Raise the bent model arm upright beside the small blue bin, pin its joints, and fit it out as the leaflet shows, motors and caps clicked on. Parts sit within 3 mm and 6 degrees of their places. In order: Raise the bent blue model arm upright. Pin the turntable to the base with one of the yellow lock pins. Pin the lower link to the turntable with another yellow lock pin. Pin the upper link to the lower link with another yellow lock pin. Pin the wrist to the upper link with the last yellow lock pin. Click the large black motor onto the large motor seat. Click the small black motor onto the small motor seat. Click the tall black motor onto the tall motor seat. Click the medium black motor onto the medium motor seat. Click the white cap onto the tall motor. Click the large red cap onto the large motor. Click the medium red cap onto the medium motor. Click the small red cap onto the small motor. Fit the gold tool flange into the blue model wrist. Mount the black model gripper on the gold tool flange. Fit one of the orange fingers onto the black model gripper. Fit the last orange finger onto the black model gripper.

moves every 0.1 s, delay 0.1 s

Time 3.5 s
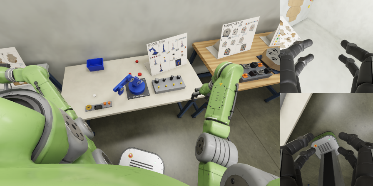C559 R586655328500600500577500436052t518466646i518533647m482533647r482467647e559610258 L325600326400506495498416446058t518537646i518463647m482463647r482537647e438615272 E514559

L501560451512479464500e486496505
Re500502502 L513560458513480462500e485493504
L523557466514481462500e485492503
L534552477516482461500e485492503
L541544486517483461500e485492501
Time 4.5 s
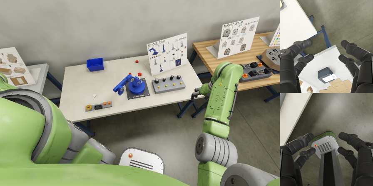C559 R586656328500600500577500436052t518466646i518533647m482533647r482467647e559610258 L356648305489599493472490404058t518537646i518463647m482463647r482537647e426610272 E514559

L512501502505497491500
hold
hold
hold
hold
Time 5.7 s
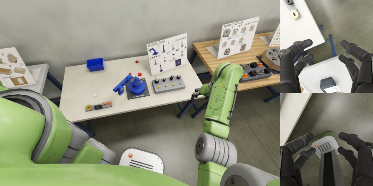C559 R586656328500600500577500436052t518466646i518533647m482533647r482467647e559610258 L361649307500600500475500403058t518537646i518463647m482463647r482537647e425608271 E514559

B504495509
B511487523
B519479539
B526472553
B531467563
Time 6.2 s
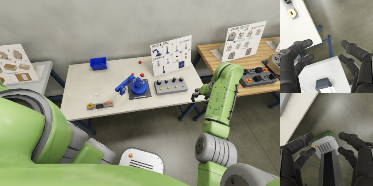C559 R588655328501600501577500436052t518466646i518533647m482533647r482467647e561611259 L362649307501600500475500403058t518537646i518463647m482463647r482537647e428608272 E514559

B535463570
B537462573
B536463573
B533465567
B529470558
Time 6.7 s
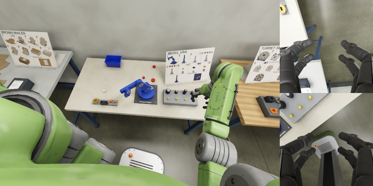C559 R586656328500600500577500436052t518466646i518533647m482533647r482467647e558610258 L360648307500600500475500403058t518537646i518463647m482463647r482537647e424608271 E514559

B523476546
R498498498500500500500 B515483532
B507491516
L497500497
hold
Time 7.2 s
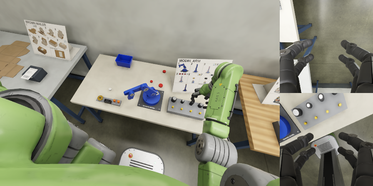C560 R586656327500600500577500437052t518466646i518533647m482533647r482467647e557610257 L360648306500600499475500403058t518537646i518463647m482463647r482537647e424608270 E514559

hold
hold
hold
R503501500
hold
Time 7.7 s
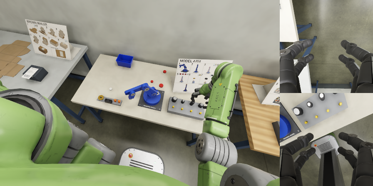C559 R587656328500600500577500436052t518466646i518533647m482533647r482467647e559610258 L361649307501600500475500403058t518537646i518463647m482463647r482537647e426608271 E514559

hold
hold
hold
R500500499 L500500499
R501505499e500505501 L501504500e500505500
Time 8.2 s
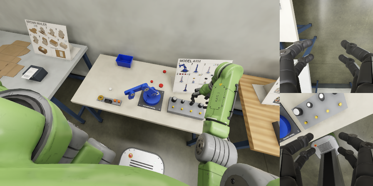C559 R586656327500600500577500436052t518466646i518533647m482533647r482467647e559610258 L361649307500600500475500403058t518537646i518463647m482463647r482537647e425608271 E514559

R501512499e500512500 L501511499e500512500
R501519499e500518500 L501518499e500519500
R501523499e500523500 L501523498e500523500
R500527499e500526500 L500526499e501526500
R500526499e500525500 L500525499e500525500
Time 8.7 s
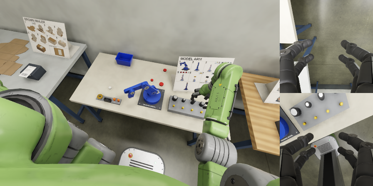C559 R586657327500600500577500437052t518466646i518533647m482533647r482467647e559611258 L361649307500600499475500403058t518537646i518463647m482463647r482537647e425608271 E514559

R500524499e500523500 L501523499e500524500
R501522499e500523500 L501523499e500523500
R501522498e500523500 L501523499e500523500
R501522498e500523500 L501521499e500522500
R500521499e500522500 L500520499e500522500
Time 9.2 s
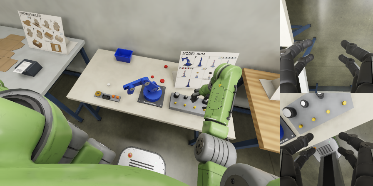C559 R586658327500600500577500437052t518466646i518533647m482533647r482467647e559611257 L361650307500600499475500403058t518537646i518463647m482463647r482537647e425609271 E514559

R500521499e500522501 L500520499e500522500
R500518499e500520501 L501518499e500520500
R501514499e500517501 L501513499e500516500
Re500509501 L500506498e499509501
L500501498e499504500
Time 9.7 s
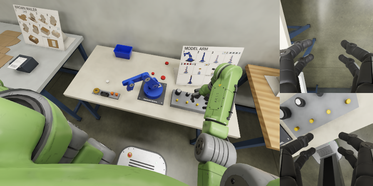C559 R586657327500600500577500436052t518466646i518533647m482533647r482467647e559611258 L361649307500600500475500403058t518537646i518463647m482463647r482537647e425608271 E514559

hold
R500501499
hold
hold
E487494
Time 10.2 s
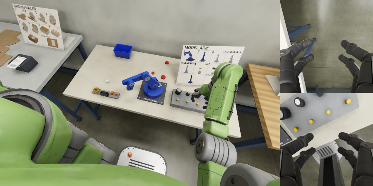C559 R586656328500600500577500436052t518466646i518533647m482533647r482467647e559611258 L361649307500600500475500403058t518537646i518463647m482463647r482537647e425608271 E514559

E465483
E444474
E441472
E458481
hold
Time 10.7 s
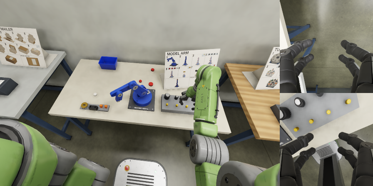C555 R568658341500600500587500451052t518466646i518533647m482533647r482467647e553612267 L350650280500600500493500400058t518537646i518463647m482463647r482537647e419610257 E504554

hold
hold
hold
hold
hold
R487499499506498498500
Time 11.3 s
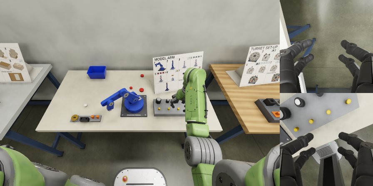C553 R559659345500600500591500458052t518466646i518533647m482533647r482467647e550613271 L346651268500600500501500400058t518537646i518463647m482463647r482537647e417611250 E500552

R471498499513495496500
R454497499519492494500
R444496499524490493500
R439498498527488493500
R439499497528487494500
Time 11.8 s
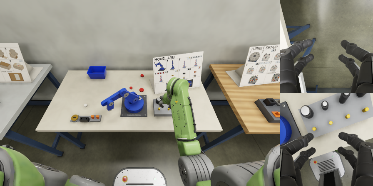C553 R539657347508595530595501470052t518466646i518533647m482533647r482467647e545622258 L346651268500600500501500400058t518537646i518463647m482463647r482537647e418611250 E500552

R442500493528486496500
R446501489529484498500
R450502485529482500500
R454503482528481501500
R456504480528481503500
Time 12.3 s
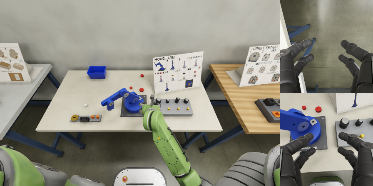C553 R509657343499568574600503499052t518466646i518534647m482534647r482466647e551633237 L346651269500600500501500400058t518537646i518463647m482463647r482537647e418611250 E500552

R457504480527480505500
R454505480526480509500
R451505480524481512500
R448506481520481517500
R447506484516482520500
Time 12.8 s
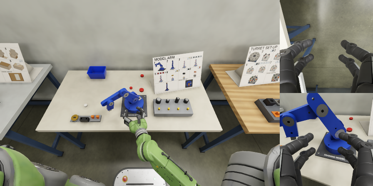C553 R484657333465526590594509534052t518466646i518534647m482534647r482466647e565638228 L346651269500600500501500400058t518537646i518463647m482463647r482537647e417611250 E500552

R453506486511485519500
R463504490508488516500
R479503494504492509500
R492502498502496503500
R500500500
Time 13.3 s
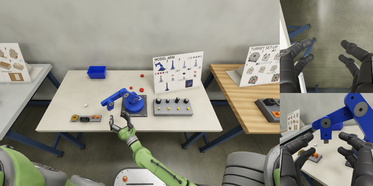C553 R464658327443501582580525555052t518466646i518534647m482534647r482466647e563646232 L346651269501600500501500400058t518537646i518463647m482463647r482537647e418611250 E500552

hold
hold
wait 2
R501500501
hold
hold
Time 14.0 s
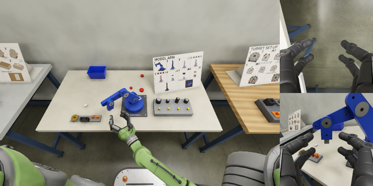C553 R464658328443500582579525555052t518466646i518534647m482534647r482466647e562646232 L346651269501600500501500400058t518537646i518463647m482463647r482537647e418611250 E500552

hold
R494499509499500501500
R488498519
R485497523
R486498522
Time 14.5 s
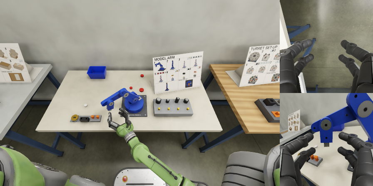C553 R461658332443500582579526555052t518466646i518534647m482534647r482466647e558647235 L346651269500600500501500400058t518537646i518463647m482463647r482537647e417611251 E500552

R487499519
R490499516t500502501i500497500m500497500r500503500
R491499514t500504501i500495500m500495500r500505500
R491500513t500505500i500495500m500495500r500505500
R494500509t500506500i500495500m500495500r500505500
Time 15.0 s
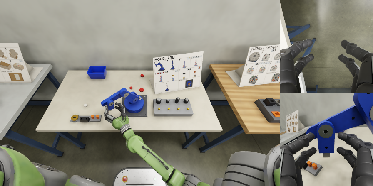C553 R454657343443500582579526555046t518469647i518531647m482531647r482469647e549648241 L346651269500600500501500400058t518537646i518463647m482463647r482537647e418611250 E500552

Rt500506500i500494500m500494500r500506500
R501500499t500505500i500495500m500495500r500506500
Rt500501500i500495500m500494500r500506500
Rt500507498i500490497m500490497r500510497
R501499499500500501500t500521492i500471488m500471488r500528488
Rt500533484i500456475m500456475r500544475
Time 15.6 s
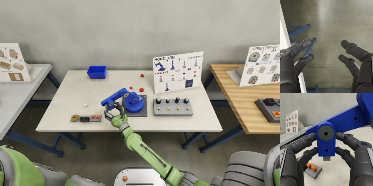C553 R453658344443500582579526555035t518474647i518525647m482525647r482475647e547648243 L347651269500600500501500400058t518537646i518463647m482463647r482537647e418611250 E500552

Rt500536481i500453471m500452471r500548471
Rr500547472
Rr500546472
Rt500534482
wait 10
R500495500496501505500
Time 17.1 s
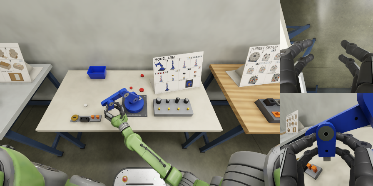C553 R453658344443500582579527555031t518477646i518524646m482524646r482477646e547648243 L347651268501600500501500400058t518537646i518463647m482463647r482537647e418611250 E500552

R498491502493503511500
R496484506490505517500
R494477509488507521500
R495476511486508524500
R496475512487508525500
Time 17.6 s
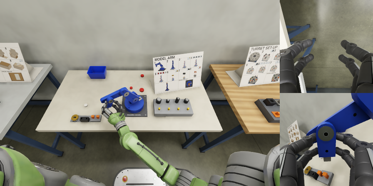C553 R451652347449500586573553543031t518477646i518524646m482524646r482477646e545647245 L347651269501600500501500400058t518537646i518463647m482463647r482537647e418611250 E500552

R498476512487508525500
R499475513488508525500
R501475513489508525500
R502475514490508526500
R504476514490508526500
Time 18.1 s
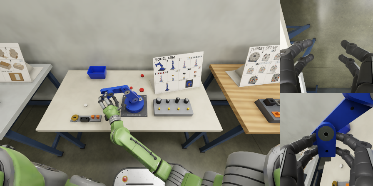C553 R450642353461500592547586519031t518477646i518524646m482524646r482477646e538646250 L347651269501600500501500400058t518537646i518463647m482463647r482537647e418611250 E500552

R506476514491509526500
R508476514492509527500
R510478514492508527500
R512478514493508527500
R513479514494508527500
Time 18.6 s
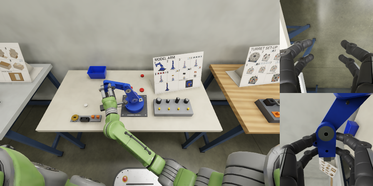C553 R452631359474501597505600501031t518477646i518524646m482524646r482477646e531645255 L347651269501600500501500400058t518537646i518463647m482463647r482537647e419611250 E500552

R515480513495509527500
R517480512495509527500
R518482512496508527500
R520483511497508527500
R522484510498509527500
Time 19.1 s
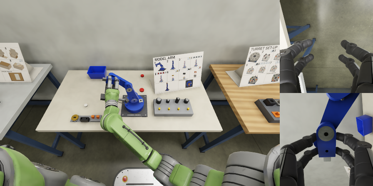C553 R459622365487500599458591494031t518477646i518524646m482524646r482477646e527643258 L347651269501600500501500400058t518537646i518463647m482463647r482537647e419611250 E500552

R523485509498509528500
R524487508499509528500
R525489507499508528500
R526491505500507527500
R527492503500506527500
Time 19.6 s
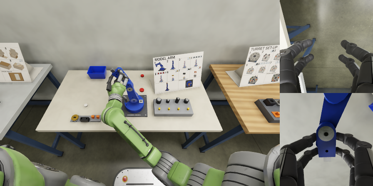C553 R469615369499500600420560499031t518477646i518524646m482524646r482477646e526642261 L347651269501600500501500400058t518537646i518463647m482463647r482537647e419611250 E500552

R526495502500504525500
R525496501500503523500
R524497501501503521500
R524498500501502521500
R524499500501502520500
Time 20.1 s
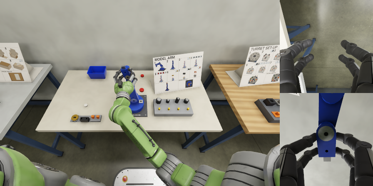C553 R480612369502500600403523502031t518477646i518524646m482524646r482477646e530644259 L347651269501600500501500400058t518537646i518463647m482463647r482537647e419611250 E500552

R523499500500502519500
R519500500500502514500
R513500500500502508500t500533484m500453471r500545473
hold
R503501500500502500500
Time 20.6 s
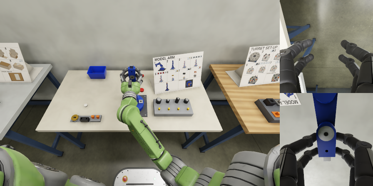C553 R487611369502500600400499502031t518477646i518524646m482524646r482477646e534645257 L347651269501600500501500400058t518537646i518463647m482463647r482537647e418611250 E500552

hold
hold
R502501500t500518494i500473490m500473490r500526490
R501501500t500499500i500499500m500499500r500501500
Ri500501500m500501500r500499500
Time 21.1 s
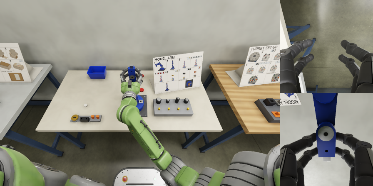C553 R487611369502500600400499502032t518476646i518524646m482524646r482476646e534645257 L347651269500600500501500400058t518537646i518463647m482463647r482537647e418611250 E500552

Rt500499500i500501500m500501500
Rt500499500i500501500m500501500r500499500
Rt500498500i500501500m500501500r500498500
Rt500492500i500508500m500508500r500491500
Ri500509500m500509500r500492500
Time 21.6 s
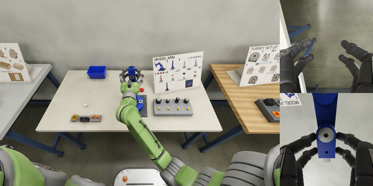C553 R487612369503501600400500503039t518473646i518527646m482527646r482473646e533645257 L347651269500600500501500400058t518537646i518463647m482463647r482537647e418611250 E500552

Rt500495500i500506500m500506500
Rr500498500
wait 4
R501498498
hold
R501499498
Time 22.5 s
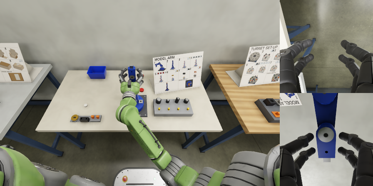C553 R487612369504500600400500504052t518467646i518534646m482534646r482466646e533645257 L347651268500600500501500400058t518537646i518463647m482463647r482537647e418611250 E500552

hold
hold
R502499487500499500500
R502500475t500502500i500498500m500498500r500503500
R504502469498498500500t500508500i500492500m500492500r500508500
R510505469495498500500t500512500i500488500m500488500r500512500
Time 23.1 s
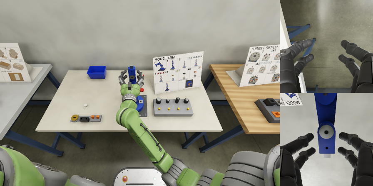C553 R487612364503501600400500503051t518467646i518534646m482534646r482467646e536646254 L347651268501600500501500400058t518537646i518463647m482463647r482537647e418611250 E500552

R523515469486499500500t500510500i500489500m500488500r500511500
R536526470477500500500t500508498i500488497m500488497r500512497e521502482
R542534475471500500500t500501500i500499500m500499500r500501500e516501487
R542538481468500500500t500504499i500495499m500495499r500506499e509499494
R539540489467500500500t500514495i500481493m500481493r500519493e500494503
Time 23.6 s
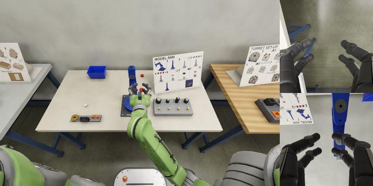C553 R500622349500530595400500500023t518480645i518519645m482519645r482482645e545646245 L347651269501600500501500400058t518537646i518463647m482463647r482537647e418610250 E500552

R536542497466500500500t500502500i500497500m500497500r500504500
R533544503466501500500t500495502i500506502m500506502r500493502
R531545507466501500500i500512505
R531545509466500500500m500507502
R530547511467500500500
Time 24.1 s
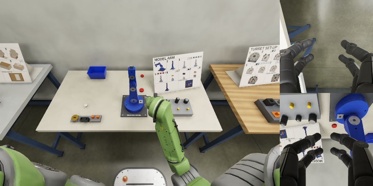C553 R518647347500578562400500500022t518481646i518518646m482518646r482482646e543644252 L346652269501600500501500400058t518537646i518463647m482463647r482537647e418611250 E500552

R527551512468500500500
R523552513471501500500
R518546511477501499500
R512535508483500499500
R506519503
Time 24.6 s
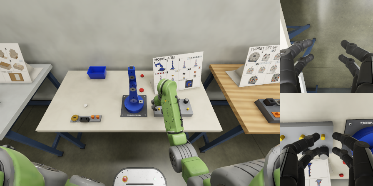C553 R531674352500599513400500501025t518480646i518521647m482520646r482480646e542638272 L346652268500600500501500400058t518537646i518463647m482463647r482537647e418611250 E500552

R503506500498500500500
hold
hold
R502510501
R503520503t500503500i500496500m500498500r500502500
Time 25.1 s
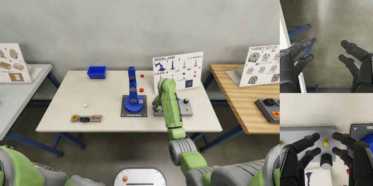C553 R532679353500600505400500500025t518480646i518521647m482520646r482480646e542637276 L346652268500600500501500400058t518537646i518463647m482463647r482537647e418611250 E500552

R503521502t500505500i500494500m500496500r500504500
R502516500501500501500
R501509499t500505500i500494499m500496500r500504500
Rt500505500i500494499m500496500r500504500
Rt500505500i500495500m500496500r500504500
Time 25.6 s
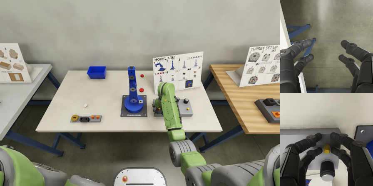C553 R533688354500600505400500500014t518485646i518515647m482517646r482483646e543640275 L346652268500600500501500400058t518537646i518463647m482463647r482537647e418611250 E500552

Rt500505500i500496500m500496500r500504500
Rt500505500i500496500m500496500r500504500
Rt500505500i500495500m500501500r500499500
Rt500505500i500495500m500501500r500499500
Rt500502499i500496498m500495498r500506498
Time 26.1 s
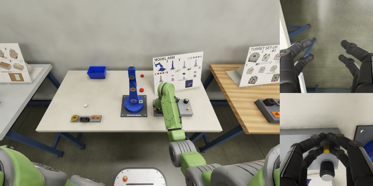C553 R533687354499600506400499500000t518493647i518508647m482514647r482486647e543640275 L346652268500600500501500400058t518537646i518463647m482463647r482537647e418611250 E500552

Rt500509495i500485492m500482493r500518493
Rt500519489i500472483m500469484r500531484
Rt500525484i500465476m500462476r500538476
Rm500463477
Rr500537477
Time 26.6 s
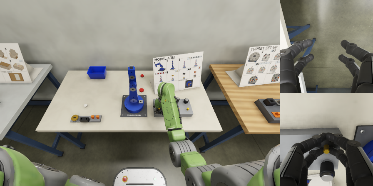C553 R533688354499600506400499500000t518495646i518505645m482511646r482489646e543640275 L346652268500600500501500400058t518537646i518463647m482463647r482537647e418611250 E500552

Ri500467477
R501497499
R501488499
R500478499
R498473499
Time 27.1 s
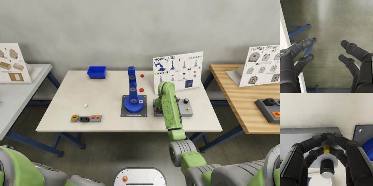C553 R533684354499600506400499500000t518496645i518505645m482511646r482489646e543639275 L346652268500600500501500400058t518537646i518463647m482463647r482537647e418611250 E500552

R492473497500501500500
R473477494499504500500
R453482491499507500500
R442487491500510500500
R439490493500513500500
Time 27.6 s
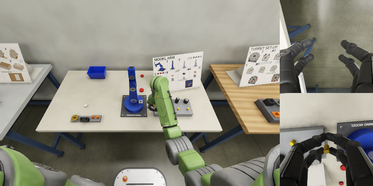C553 R521673352500600506400500506000t518496645i518505645m482511646r482489646e538636277 L346652268500600500501500400058t518537646i518463647m482463647r482537647e417611250 E500552

R439493497499516500500
R440495500500518501500
R441497505500520501500
R444497510500522501500
R452497518500523501500
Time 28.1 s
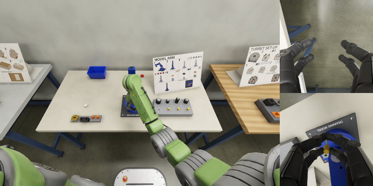C553 R486670352503600504408501539000t518496645i518505645m482511646r482489646e524631284 L346652268500600500501500400058t518537646i518463647m482463647r482537647e418611250 E500552

R462499524501524501500
R472502526501522501500
R481505523501518501500
R490509514501510502500
R498512505501504502500
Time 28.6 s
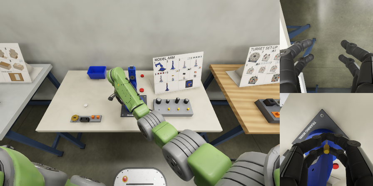C553 R470672363505600503428502570000t518496645i518505645m482511646r482489646e510618297 L347652268500600500501500400058t518537646i518463647m482463647r482537647e418611250 E500552

R502509500
R502502500
hold
hold
hold
R502501500
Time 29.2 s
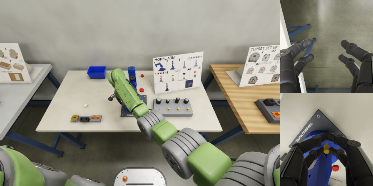C553 R469675364504600503429500571000t518496645i518505645m482511646r482489646e510617298 L347652268500600500501500400058t518537646i518463647m482463647r482537647e418611250 E500552

R502503500501500500500
R502505499
R501505499
R501507499
R501509499
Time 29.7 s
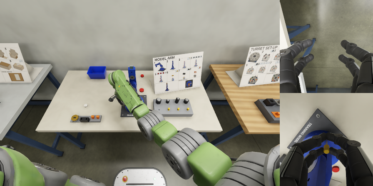C553 R470677364504600504430500571000t518496645i518505645m482511646r482489646e510618297 L347652268500600500501500400058t518537646i518463647m482463647r482537647e418611250 E500552

R501511499
R501511499
R501511499
R501510499
R501508499
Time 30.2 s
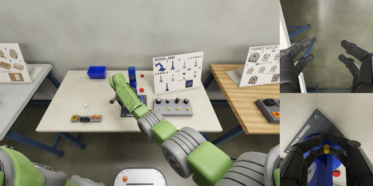C553 R470684364504600504429500571000t518496645i518505645m482511646r482489646e510618298 L347652268500600500501500400058t518537646i518463647m482463647r482537647e418611250 E500552

R501505499
R501502499
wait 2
Rt500520487i500470480m500467480r500533480
R501499499t500507495i500487492m500482491r500518491
Rt500490500i500508500m500502499r500498499
